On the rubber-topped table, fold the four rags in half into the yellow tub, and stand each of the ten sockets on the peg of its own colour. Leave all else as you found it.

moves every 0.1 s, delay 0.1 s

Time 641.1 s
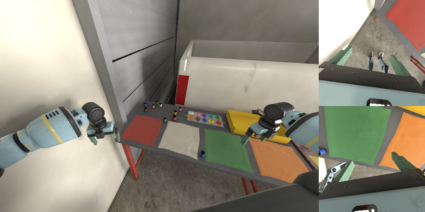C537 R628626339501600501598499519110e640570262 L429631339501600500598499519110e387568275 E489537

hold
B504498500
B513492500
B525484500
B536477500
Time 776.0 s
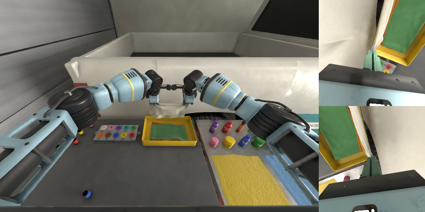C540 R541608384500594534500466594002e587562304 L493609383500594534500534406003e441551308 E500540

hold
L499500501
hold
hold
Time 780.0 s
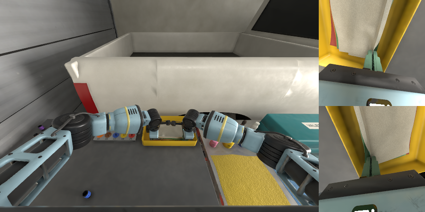C540 R541651350500599514500486599002e598584292 L493652350500599514500514401003e431572305 E500540

L500501499
hold
hold
R501500498498500499500 L499500498498500500500
R501499496496500499500 L499500496496500500500
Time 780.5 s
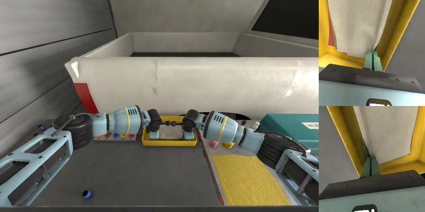C540 R541652350500599513500487599002e598584292 L492653350500599514500514401003e431572305 E500540

R500499496495500500500 L499500496495500500500
R500500496496500500500 L499500496495500500500
R501500497498500500500
R501500499499500500500 L500500499
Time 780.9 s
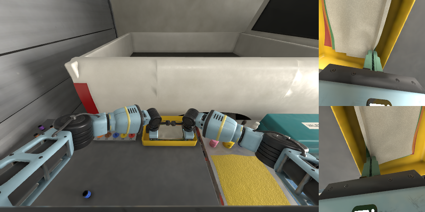C540 R541651348501600507500493600002e597584293 L492653348501600507500507400003e431573304 E500540

hold
hold
R500500500500500500513 L499500500500500500513
hold
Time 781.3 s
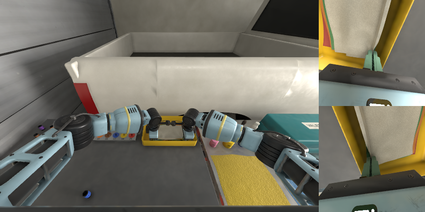C540 R542651348500600507500493600002e597584293 L492653348501600507500507400003e431573304 E500540

hold
hold
hold
R500499500 L501499500
hold
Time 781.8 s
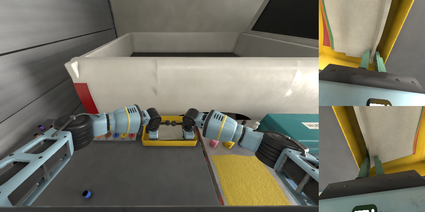C540 R542651348500600507500493600015e597584293 L492653348501600507500507400016e431573304 E500540

R500499500 L500498500
R500498500 L500498500
R500493500 L500494500
R500489501 L500489501
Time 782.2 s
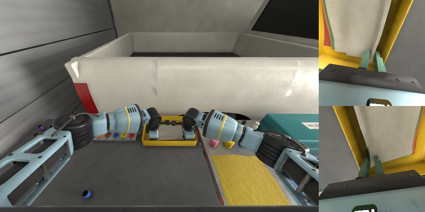C540 R542650348500600507500493600015e597584293 L492652348501600507500507400016e431572305 E500540

R500484501 L500483501
R500480500 L500480500e497486503
R500474500 L499474499500500501500
R500470499 L499470498
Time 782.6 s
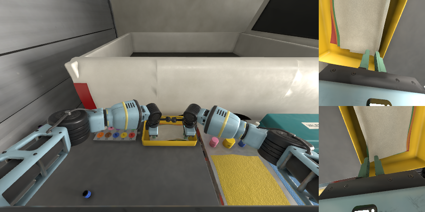C540 R542643348500600507500493600015e598581294 L492644348500600507500507400016e429568306 E500540

R500476497e505487503 L500476498
R500485498 L500485498
R500494499 L500493499
hold
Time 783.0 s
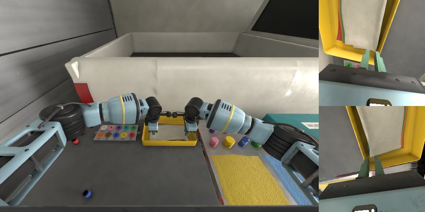C540 R542634348500600507500493600015e600576295 L492635348500600507500507400016e427563307 E500540

hold
hold
B500503500
B500507500
B501512500
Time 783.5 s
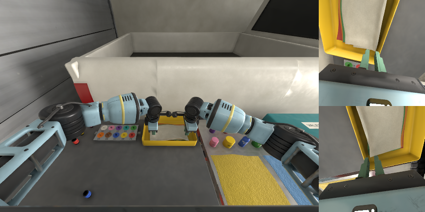C540 R541634348500600507500493600015e600576295 L492635348500600507500507400016e427563307 E500540

R499499500 B501517500
B501522500
B502526500
R499500500 B502529500
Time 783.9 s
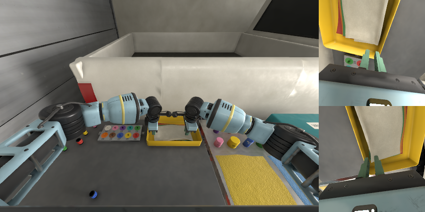C540 R542633348500600507500493600015e600576295 L492635348500600507500507400016e427563306 E500540

B502531500
B502534500
B502535500
B502536500
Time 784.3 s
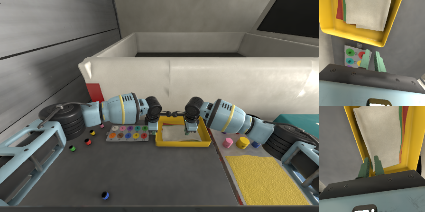C540 R542633348500600507500493600015e602576295 L492635348500600507500507400016e429563306 E500540

B502536500
B502536500
B502535500
B502533500
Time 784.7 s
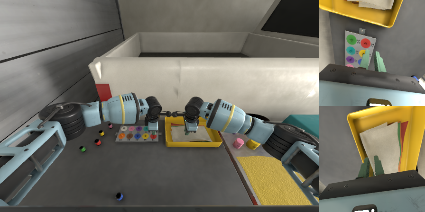C540 R542633348500600507500493600015e602576295 L492635348500600507500507400016e429563306 E500540

B502530500
B502526500
B502523500
B501519500
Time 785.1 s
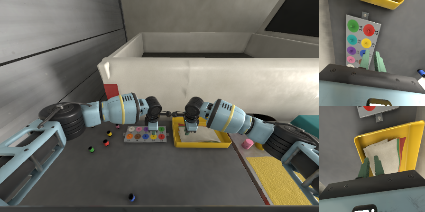C540 R542633348500600507500493600015e602576295 L492635348500600507500507400016e429563306 E500540

B501514500
B500509500
B500505500
hold
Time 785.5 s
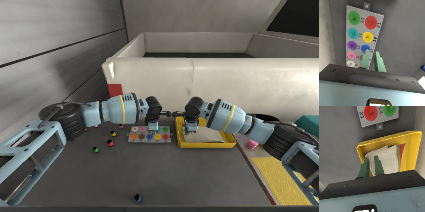C540 R542633348500600507500493600015e601576295 L492635348500600507500507400016e428563307 E500540

hold
hold
R500498500 L500498500
Re502503502 Le497501503
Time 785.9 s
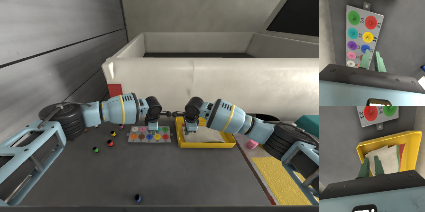C540 R542633348500600507500493600015e600576295 L492635348500600507500507400016e427563307 E500540

R500498501e504506505 L500498501e495504506
Re506511507 Le493508509
Re506511508 L500497501501500500500e492508510
Re506514508 Le492511510
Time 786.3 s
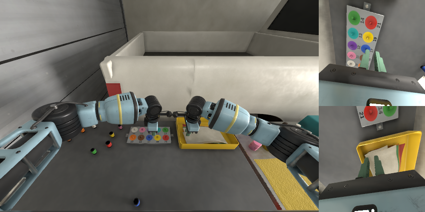C540 R542629343500600506500494600015e602574292 L492630343500600506500506400016e426560304 E500540

Re506515509 Le493512510
Re505517509 Le494514510
Re504517509 Le494514509
R500499500e503516509 L500499500e495513508
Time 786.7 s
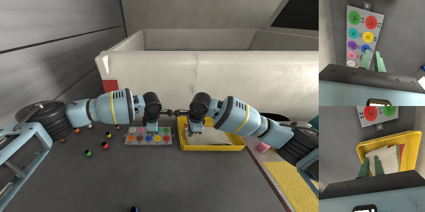C540 R542619335500600507500493600015e604571288 L492620335500600507500507400016e422556301 E500540

Re502516508 Le496513507
Re501515507 L500500500e497513506
R500500500e501512507 Le498511505
R500501500e500510505 L499501500e499509504
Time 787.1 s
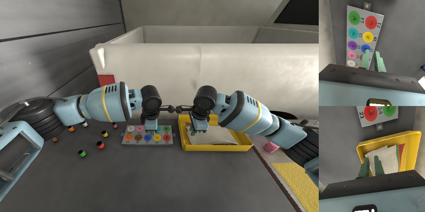C540 R542609331500600507500493600015e605569287 L492611330500600507500507400016e420553299 E500540

Re500508504 Le499508503
R500501500 L500501500
Re500504502 Le500504501
hold
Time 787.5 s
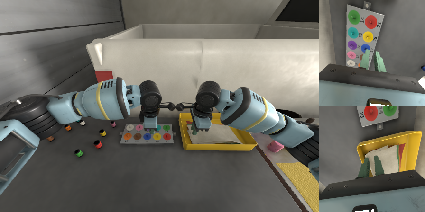C540 R542604328500600507500493600015e606567286 L492605328500600507500507400016e420550298 E500540

hold
hold
hold
R501501499 L496501499500498500528
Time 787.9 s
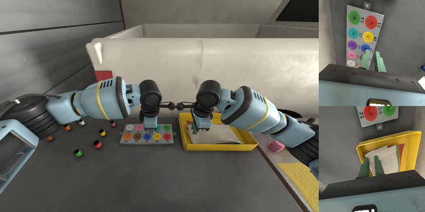C540 R542603328500600507500493600015e606566286 L492605328500600507500507400016e420550298 E500540

R502500498e504494499 L492500499500494499500
R505500495e508491497 L485500498501489498500
R507500493499500500500e509493496 L479501496501485497500
R509499492e509496495 L475501496501483496500
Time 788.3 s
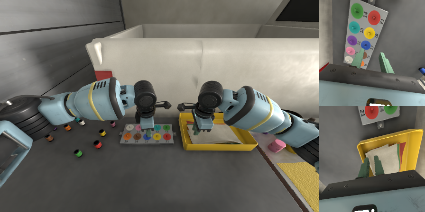C540 R543603326500600507500493600015e608564285 L487605327501600508512508401044e416550297 E500540

R509499492 L474500496501482496500
R509499492 L473500496502482497500
R509500492499500500500 L473500496502482497500
R509499492 L474500496501482496500
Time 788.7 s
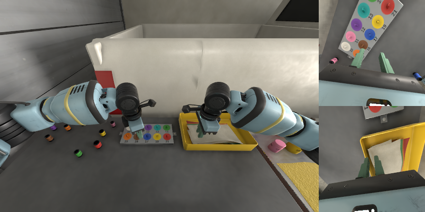C540 R547602323500600506500494600015e612563282 L476605325504599511539509408044e403551292 E500540

R508499492 L474500497501482496500
R509499493499500500500 L474500497501482497500
R509499492 L474500496501482497500e476499484
R509499492 L473500496501482496500e475498482
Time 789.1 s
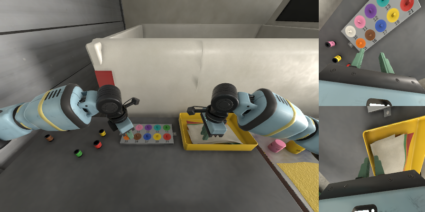C540 R551602319500600505500495600015e616563280 L464604323506599514563507423044e392553286 E500540

R509499492 L473500496502482496500
R508499492499500500500 L474500496502483497500
R509499493 L474501496501483497500
R509499493 L474502496501482496500
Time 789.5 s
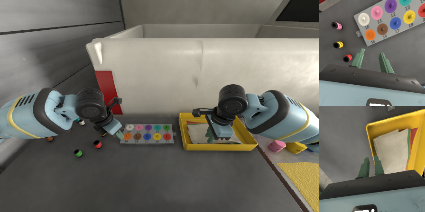C540 R555601316500600504500496600015e620563276 L452604322507598519582505443044e381552278 E500540

R508499493 L474502496501482496500
R507499492499500500500 L475502496502482497500
R509499492 L474503496502482497500
R513499490499500500500 L470505494502482498500
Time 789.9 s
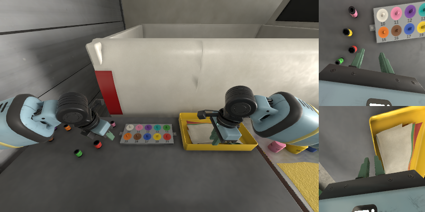C540 R559601312500600503500497600015e623562273 L441605320507597523595501468044e373553268 E500540

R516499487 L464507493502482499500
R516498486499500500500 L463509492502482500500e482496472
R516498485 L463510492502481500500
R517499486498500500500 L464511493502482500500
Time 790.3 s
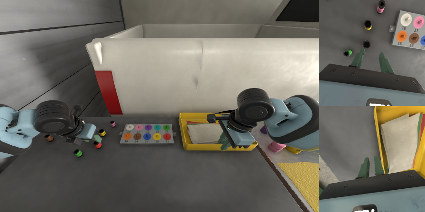C540 R565600307500600503500497600015e629561267 L426608316501596527600500496044e365553257 E500540

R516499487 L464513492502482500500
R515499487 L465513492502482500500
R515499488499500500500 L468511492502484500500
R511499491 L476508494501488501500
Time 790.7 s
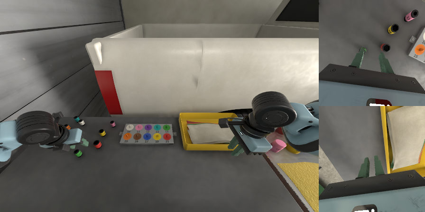C540 R571599301500600501500499600015e634559259 L412613313495596529598499520044e359553245 E500540

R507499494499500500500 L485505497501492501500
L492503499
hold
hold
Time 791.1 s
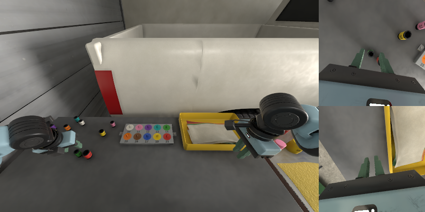C540 R575599299500600500500500600015e637558255 L404615312490595529594500533044e358552240 E500540

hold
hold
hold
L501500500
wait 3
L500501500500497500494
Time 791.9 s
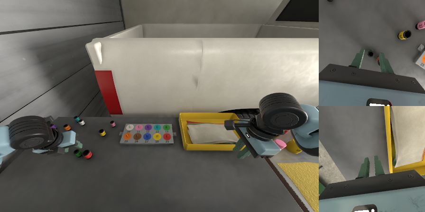C540 R575599299500600500500500600015e637558255 L404615311490595529595500532044e358552240 E500540

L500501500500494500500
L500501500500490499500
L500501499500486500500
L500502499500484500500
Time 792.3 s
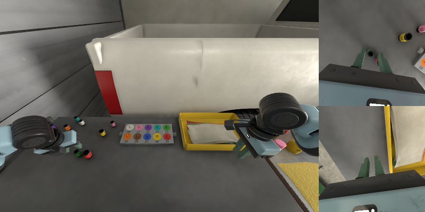C540 R575599299500600500500500600015e637558255 L404616311488595528591499541038e358553241 E500540

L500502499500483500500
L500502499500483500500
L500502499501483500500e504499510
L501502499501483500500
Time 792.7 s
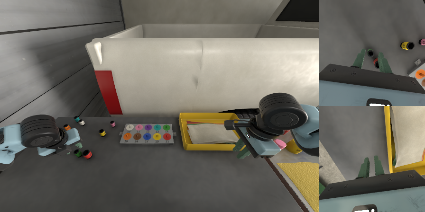C540 R575599299500600500500500600015e637558255 L404617311481595524578500562038e360555245 E500540

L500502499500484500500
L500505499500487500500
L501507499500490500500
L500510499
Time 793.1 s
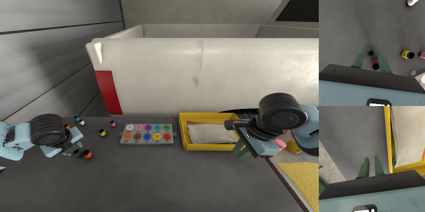C540 R575599299500600500500500600015e637558255 L405618311476595519561499579038e361555249 E500540

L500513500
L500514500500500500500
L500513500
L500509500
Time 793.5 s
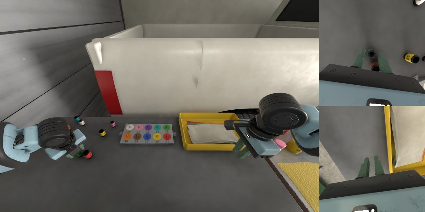C540 R575599299500600500500500600015e637558255 L405623310475595518557500582038e362557250 E500540

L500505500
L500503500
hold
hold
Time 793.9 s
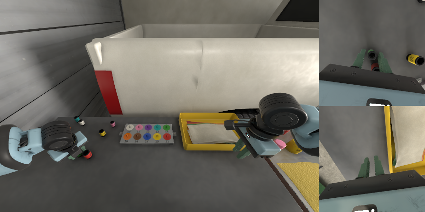C540 R575599299500600500500500600015e637558255 L405626310475595518558500582038e362558250 E500540

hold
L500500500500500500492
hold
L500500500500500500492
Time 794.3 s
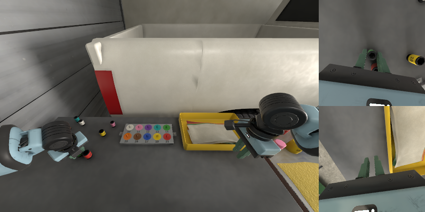C540 R575599299500600500500500600015e637558255 L405626310475595518558500582030e362558250 E500540

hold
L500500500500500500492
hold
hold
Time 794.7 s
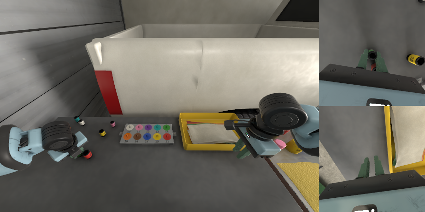C540 R575599299500600500500500600015e637558255 L405626310475595518558500582022e362558250 E500540

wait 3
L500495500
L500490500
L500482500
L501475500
